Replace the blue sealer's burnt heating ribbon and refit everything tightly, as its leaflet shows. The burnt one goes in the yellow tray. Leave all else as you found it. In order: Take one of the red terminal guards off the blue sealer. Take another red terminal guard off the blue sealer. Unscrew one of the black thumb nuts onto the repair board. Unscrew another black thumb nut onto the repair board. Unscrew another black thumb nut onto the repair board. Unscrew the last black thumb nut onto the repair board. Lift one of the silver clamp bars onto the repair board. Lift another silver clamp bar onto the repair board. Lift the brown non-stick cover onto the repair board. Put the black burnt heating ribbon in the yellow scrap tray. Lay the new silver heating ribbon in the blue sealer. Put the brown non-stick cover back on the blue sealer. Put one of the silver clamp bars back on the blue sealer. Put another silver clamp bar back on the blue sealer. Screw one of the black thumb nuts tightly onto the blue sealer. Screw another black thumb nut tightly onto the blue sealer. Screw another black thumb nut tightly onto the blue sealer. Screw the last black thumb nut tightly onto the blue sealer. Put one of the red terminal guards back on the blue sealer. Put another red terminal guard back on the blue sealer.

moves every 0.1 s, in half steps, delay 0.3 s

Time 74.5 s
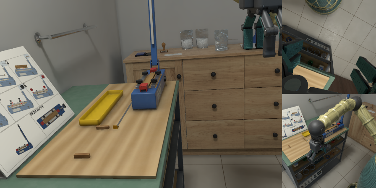C516 R564530412499600500499500400112e562475533

hold
B500500502
B500500508
B500500517
B500500526
R501500498 B500500534
R501500498 B500500542
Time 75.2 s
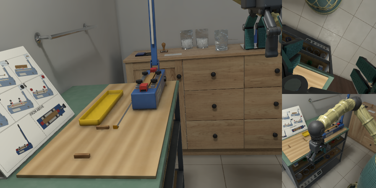C516 R565530410499600500500500400112e562475531

R501500498 B500500549
B500500555
R501500498 B500500562
B500500567
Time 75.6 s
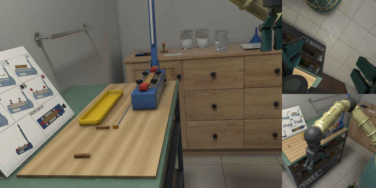C516 R574530394499600500513500401112e554475513

B500500571
B500500575
R503500499 B500500579
B500500580
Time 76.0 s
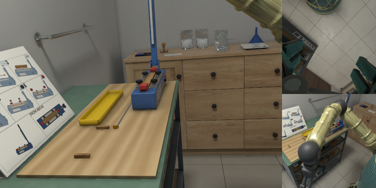C516 R591530373499600500533500406112e548475485

B500500581
B500500580
B500500580
B500500579
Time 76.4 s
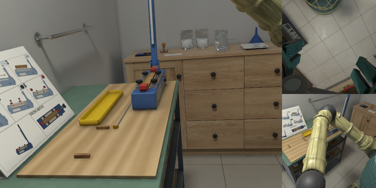C516 R614530354500600500553500415112e547475459

B500500576
B500500573
B500500567
B500500562
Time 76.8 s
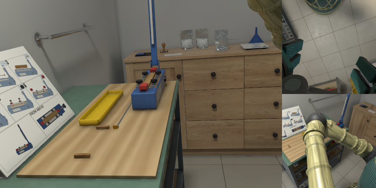C516 R643530340500600500572500430112e553475425

B500500557
B500500550
R497498501 B500500543
B500500535
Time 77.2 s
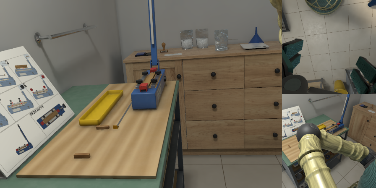C516 R670530333500600500584500446112e565475398

B500500527
B500500519
B500500511
R497500501 B503500504
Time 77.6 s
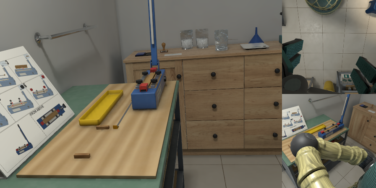C516 R687530332500600499591500458112e577474380

B512500500
B525500499
B538500499
B549500499
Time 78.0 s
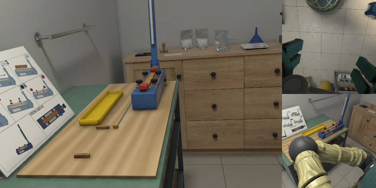C516 R690530332500600499591500460112e578475378

B556500500
B558500500
B558500500
B553500500
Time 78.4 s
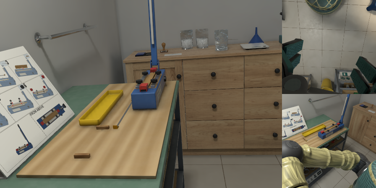C516 R681530312500600499591500459112e569475358

B546500500
B534500500
B520500501
B508500500
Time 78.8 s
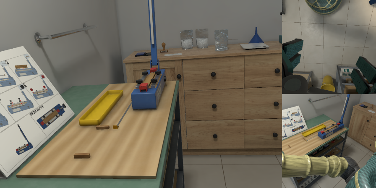C516 R671530290500600500591500459112e560475337

B501500495
B499500488
B500500482
B500500475
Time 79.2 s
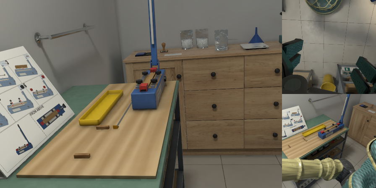C516 R669530286500600500591500459112e558475332

B499500469
R499498502 B499500463
B499500456
B500500450
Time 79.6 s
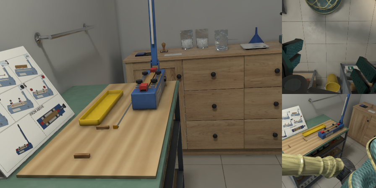C516 R659530286500600500588500452112e551475340

R499500502 B500500445
B500500441
B500500437
B500500432
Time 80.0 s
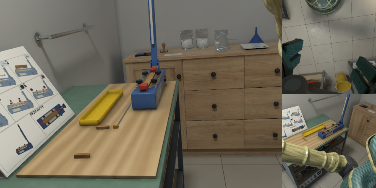C516 R639530289500600500580500440112e541475359

B500500428
B500500424
R499500502 B500500422
B500500420
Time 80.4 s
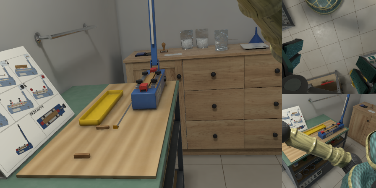C516 R612530298500600500566500425112e530475386

B500500419
B500500417
B500500416
B500500416
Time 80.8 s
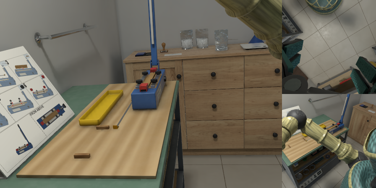C516 R587530312500600500548500412112e526475412

B500500417
B500500419
B500500420
B500500422
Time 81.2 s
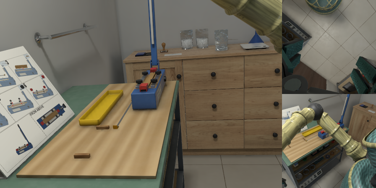C516 R559530340500600500521500402112e530475457

B500500425
B500500428
B500500432
B500500436
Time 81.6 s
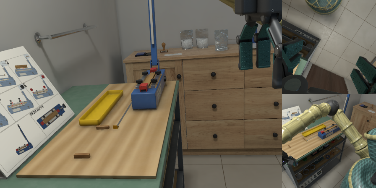C516 R544530364500600500500500400112e539475481

B500500441
B500500445
R499500497 B500500450
B500500456
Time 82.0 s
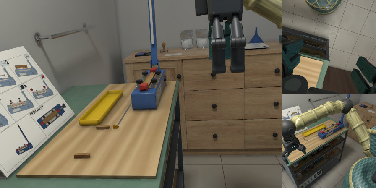C516 R535530394499600500478500403112e559475512

B500500463
B500500469
R501498498 B500500475
B500500481
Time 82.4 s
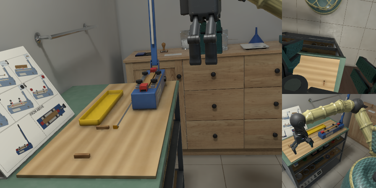C516 R532530412499600500464500407112e572475526

R499500497 B500500487
hold
hold
R501500498
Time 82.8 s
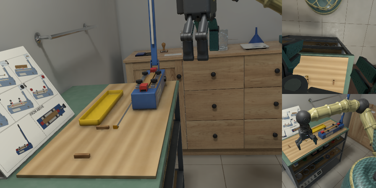C516 R532530420499600500459500409112e578475530

hold
hold
hold
R493504517500508500500
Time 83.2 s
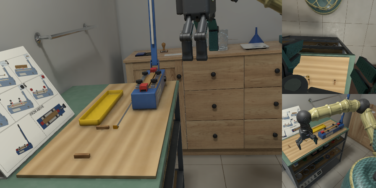C516 R532530420499600500459500409112e579475531

R484506539500516500500
R473512567500526500500
R465516586500536500460
R460518599500542500460
R458518602500542500460
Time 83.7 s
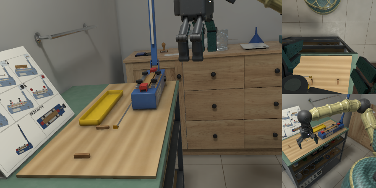C516 R529531426499600500451500413112e581475536

R456520606500542500500
R456520606500544500500
R457520604502544501460
R455518603502544501460
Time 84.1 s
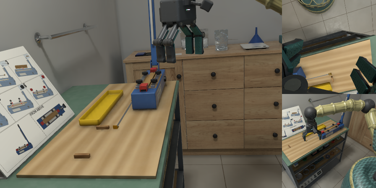C516 R520535448500600500426500432111e588478550

R455518603502544501471
R457520604500544500500
R458522602500542500500
R456522602503544499500
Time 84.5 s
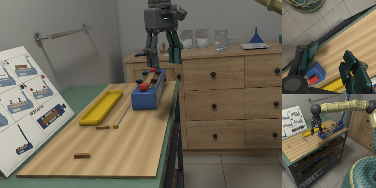C516 R512539468500600500410500457054e594481557

R460528594503544499500
R466532579502540501500
R477534556502532501500
R488532530502524501500
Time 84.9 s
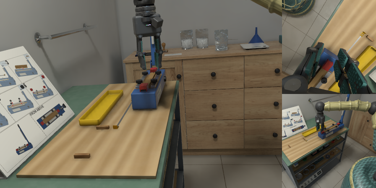C516 R502544492501600500401500490036e598484564

R495518509
hold
R501500498500500500500
hold
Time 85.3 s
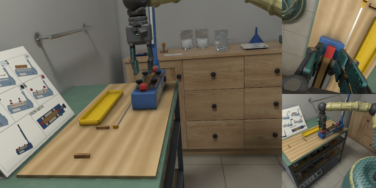C516 R497552505501600500401501515036e599487568

R500502500
R498516504
R496534507502502501500
R496542507
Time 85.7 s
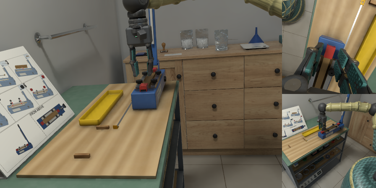C516 R497552505500600500401500516036e599487568

R499538506
R501532503
R500526500
R498516499
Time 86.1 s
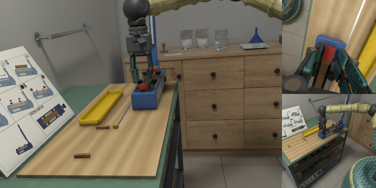C516 R496560506500600500401500517036e599490569

hold
hold
R501498498500500500480
hold
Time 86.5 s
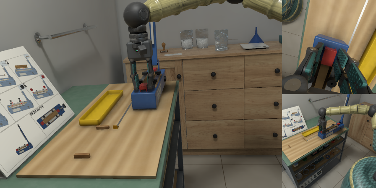C516 R496564507500600501401500517036e598492569

hold
R500500500
hold
hold
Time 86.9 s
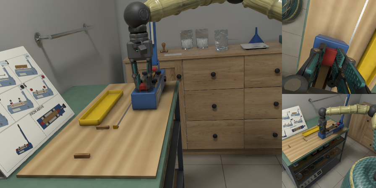C516 R496564507500600500401500517025e598492569

R500484500
R500468500
R500450500
R499444493
R496442466
R491452436
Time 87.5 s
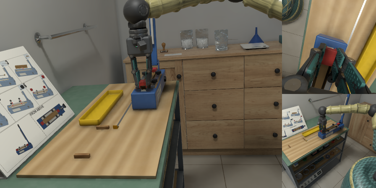C516 R496558507500600500401500517025e599490569

R487486418
R487526418
R489556444
R496570470
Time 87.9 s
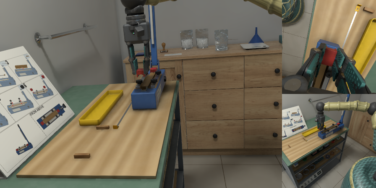C516 R495549497500600501401500517025e597485564

R499578488
R501580498
R500574500
R500566500
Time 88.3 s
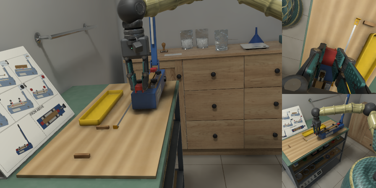C516 R493562487500600501401500517025e589487558

R500550500
R500532500
R500514500
hold
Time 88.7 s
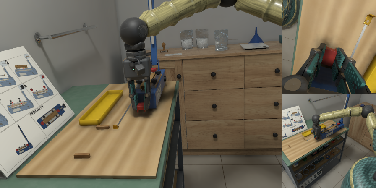C516 R493579487500600501401500517025e585495559

hold
R501502498500500500510
R501500498
hold
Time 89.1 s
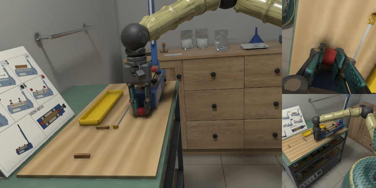C516 R493580487500600500401500517025e585496560

hold
hold
hold
R500478500
R502452501
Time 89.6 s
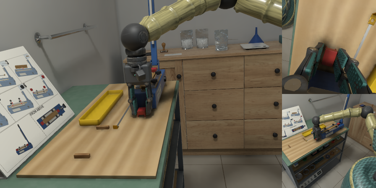C516 R493580487500600500401500517036e585496560

R502422505
R501406514
R507418545
R514440580
